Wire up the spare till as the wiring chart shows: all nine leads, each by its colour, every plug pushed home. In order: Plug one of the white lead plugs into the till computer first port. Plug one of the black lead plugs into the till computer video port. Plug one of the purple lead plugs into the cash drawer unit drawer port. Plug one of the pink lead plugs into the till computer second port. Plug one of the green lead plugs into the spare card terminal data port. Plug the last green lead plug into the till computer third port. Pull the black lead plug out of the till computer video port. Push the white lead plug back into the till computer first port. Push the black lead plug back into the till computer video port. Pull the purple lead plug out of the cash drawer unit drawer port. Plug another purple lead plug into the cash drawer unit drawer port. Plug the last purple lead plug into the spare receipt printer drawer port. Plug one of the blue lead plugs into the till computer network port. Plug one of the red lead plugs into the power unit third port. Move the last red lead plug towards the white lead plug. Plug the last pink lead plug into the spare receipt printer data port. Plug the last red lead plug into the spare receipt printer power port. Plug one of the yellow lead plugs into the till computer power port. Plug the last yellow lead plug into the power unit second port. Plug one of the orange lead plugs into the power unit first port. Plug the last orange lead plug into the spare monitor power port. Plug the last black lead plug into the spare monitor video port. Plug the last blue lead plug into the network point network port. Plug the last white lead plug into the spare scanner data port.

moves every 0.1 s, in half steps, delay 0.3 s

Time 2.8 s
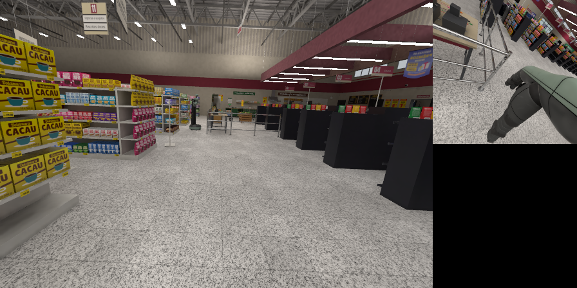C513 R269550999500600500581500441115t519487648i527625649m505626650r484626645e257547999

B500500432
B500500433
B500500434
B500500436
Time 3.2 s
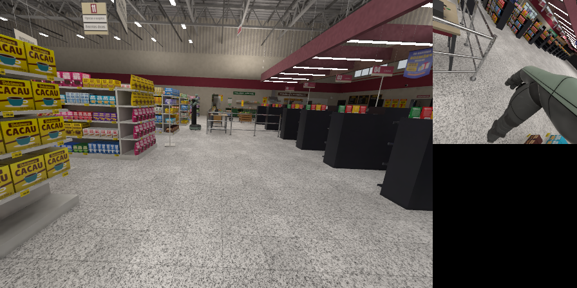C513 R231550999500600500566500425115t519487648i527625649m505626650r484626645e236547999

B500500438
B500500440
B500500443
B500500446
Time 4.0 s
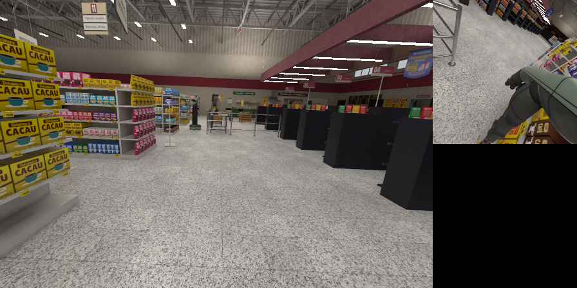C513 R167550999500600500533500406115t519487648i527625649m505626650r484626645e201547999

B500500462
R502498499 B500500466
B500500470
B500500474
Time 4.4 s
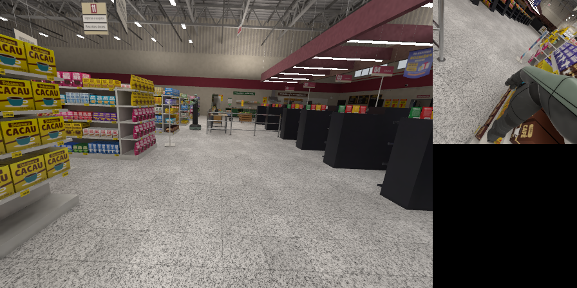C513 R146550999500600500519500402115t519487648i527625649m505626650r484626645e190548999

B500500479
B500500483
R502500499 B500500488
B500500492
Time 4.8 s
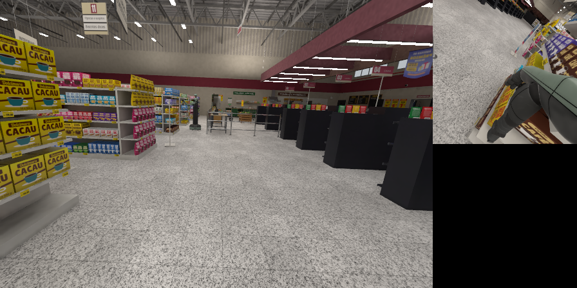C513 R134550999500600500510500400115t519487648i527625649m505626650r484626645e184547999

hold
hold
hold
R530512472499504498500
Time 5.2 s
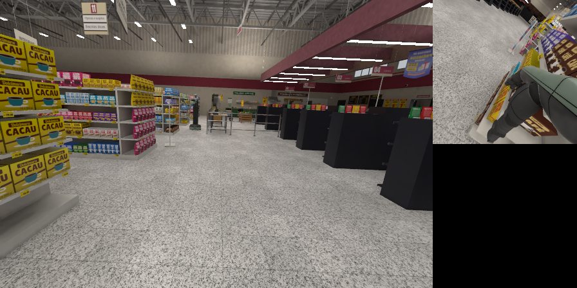C513 R129550999500600500506500400115t519487648i527625649m505626650r484626645e181548999

R558524443499510496500
R571530431499510498500
R571528433499510498500
R568528435499510496500
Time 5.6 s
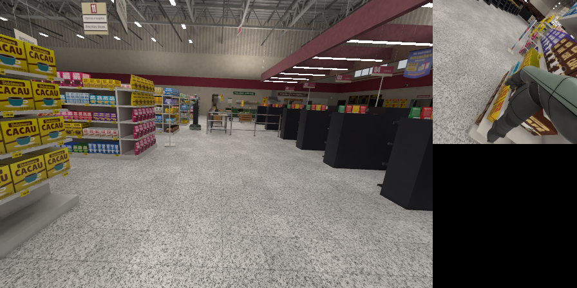C513 R131551999501600499504499400115t519487648i527625649m505626650r484626645e183549999

R567526439497510495500
R570524446497510495500
R576522453497510495500
R580522454495510495500
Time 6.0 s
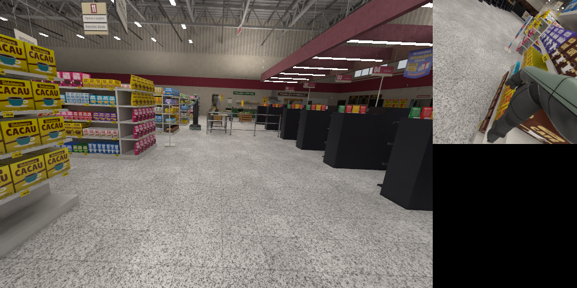C513 R147557999503600499496499400115t519487648i527625649m505626650r484626645e193558999

R580522454495510495500
R577522456495510495500
R577520458495508495500
R581518465493508494500
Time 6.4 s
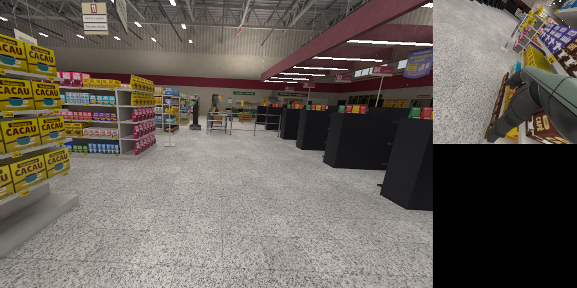C513 R164562999507600496488497401115t519487648i527625649m505626650r484626645e205566999

R584514472493508494500
R583514476493508494500
R582514478494508492500
R582514478494508492500
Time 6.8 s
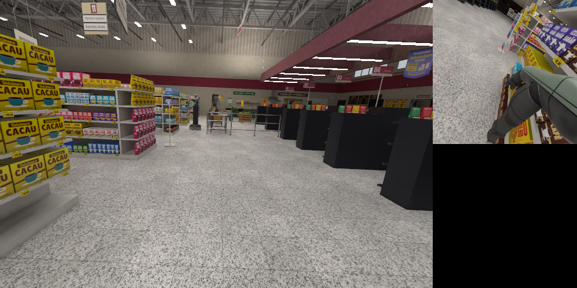C513 R182567999510599491480493402115t519487648i527625649m505626650r484626645e216574999

R584512478494508492500
R584510486492508492500
R582506496492506492500
R581504500492506492500
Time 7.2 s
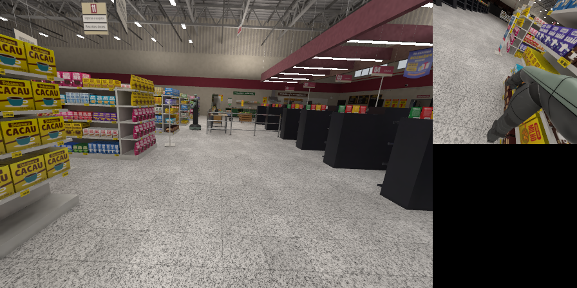C513 R201570999515598485473490404115t519487648i527625649m505626650r484626645e228581999

R581504498492508490500
R583506498492506490500
R581504500490506491500
R579500508490506489500
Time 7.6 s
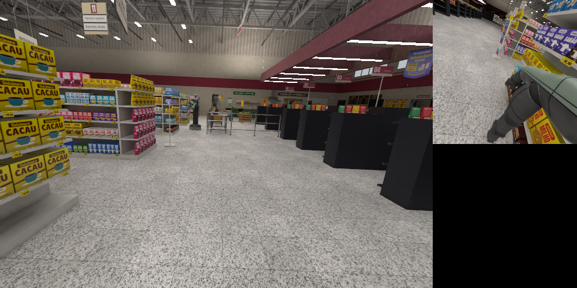C513 R220571999519596478467485407115t519487648i527625649m505626650r484626645e239587999

R574496517491504487500
R573496521491504487500
R574496519491504487500
R574494519491504487500
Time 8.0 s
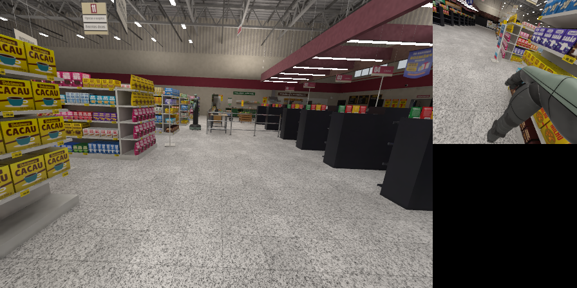C513 R238572999525592470461482410115t519487648i527625649m505626650r484626645e248592999

R575494521491504487500
R582488535489504485500
R589480549487504480500
R589476556485504478500
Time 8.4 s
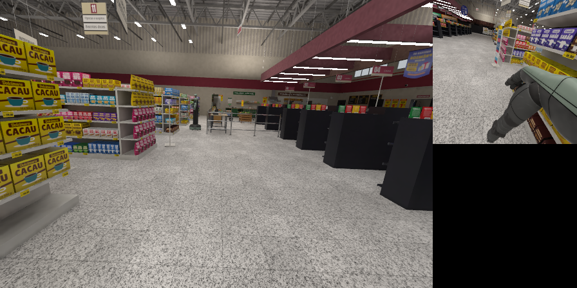C513 R255570999532587463455479413115t519487648i527625649m505626650r484626645e256596999

R584480552487502478500
R550488531
R515498508499500496500
R500502498
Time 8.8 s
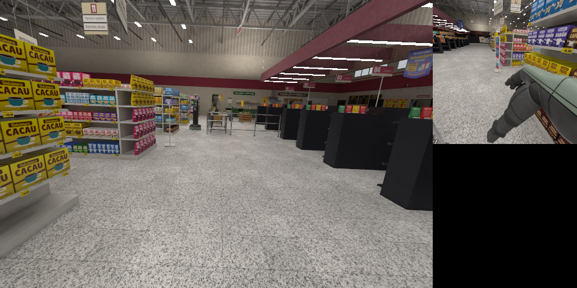C513 R274566999542578453449477417115t519487648i527625649m505626650r484626645e263601999

hold
R500498500500498500500
B503500499
B509500499
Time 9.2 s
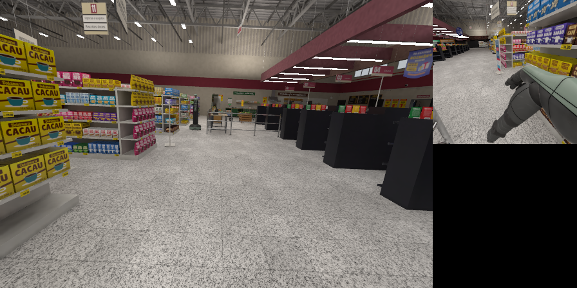C513 R281564999546574450447478418115t519487648i527625649m505626650r484626645e265602999

B515500499
B521500500
B527500499
B533500499
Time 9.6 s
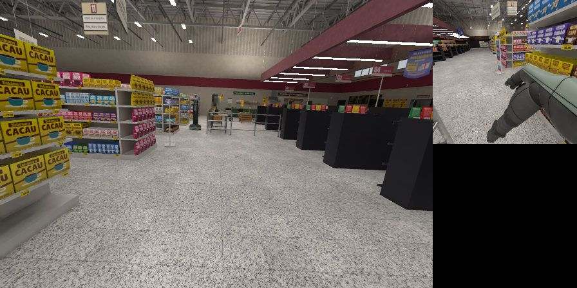C513 R281564999546573450447477418115t519487648i527625649m505626650r484626645e265602999

B538500499
R500502498 B543500499
B547500498
B551500498
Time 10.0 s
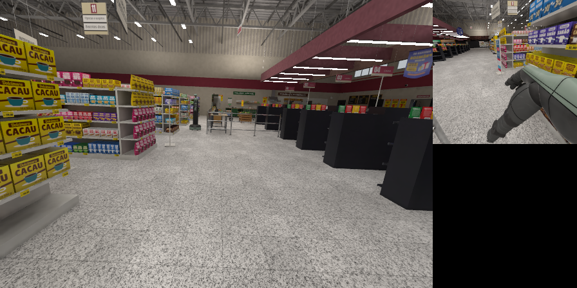C513 R281564999546574450447477418115t519487648i527625649m505626650r484626645e265602999

B555500498
B558500498
B560500498
B562500498
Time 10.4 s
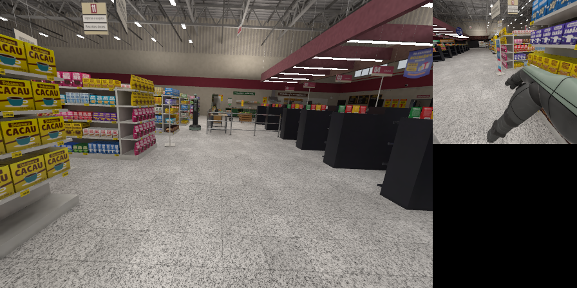C513 R282564999546574450447478418115t519487648i527625649m505626650r484626645e266602999

B563500498
B563500498
B563500498
B563500498
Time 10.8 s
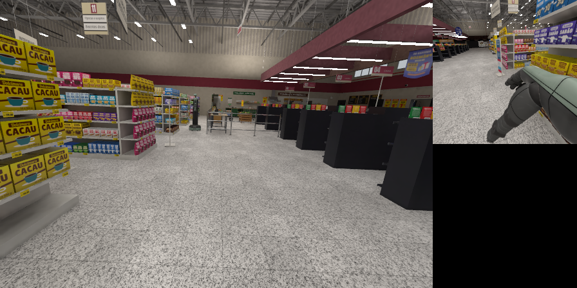C513 R282564999545574450446478419115t519487648i527625649m505626650r484626645e267602999

B561500498
B559500498
B557500499
B554500499
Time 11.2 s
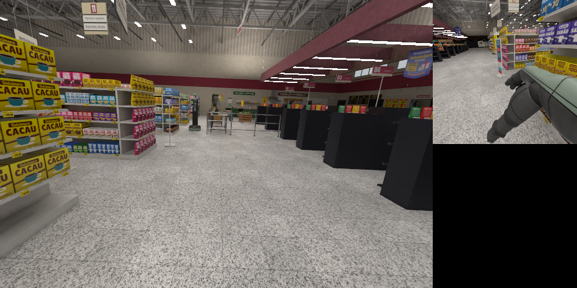C513 R283564999545574450446478419115t519487648i527625649m505626650r484626645e268602999

B550500498
B545500498
B541500499
B536500499
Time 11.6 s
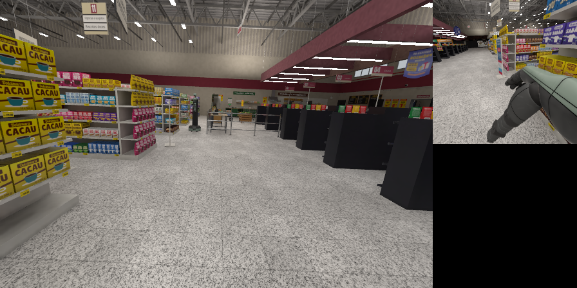C513 R283564999545574449446478419115t519487648i527625649m505626650r484626645e269602999

B531500499
B525500499
B519500500
B513500500
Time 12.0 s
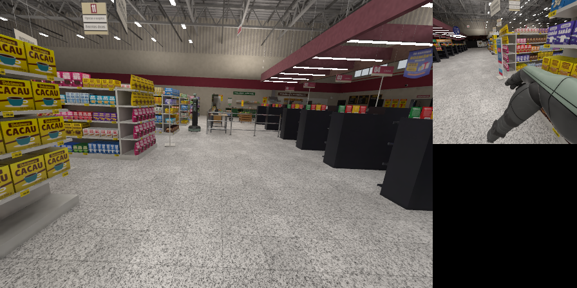C513 R283564999545574449445478419115t519487648i527625649m505626650r484626645e269602999

B507500500
B503500500
B505500500
B511500500
